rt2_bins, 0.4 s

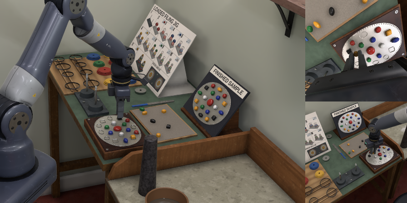R 499 -145 77, 0 0 -100, -81 -58 0, 14. Camera -943 -818 972, 83 32 -47, 39 -92 7

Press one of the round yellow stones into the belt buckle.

0 90 163 124 128 129 116 255
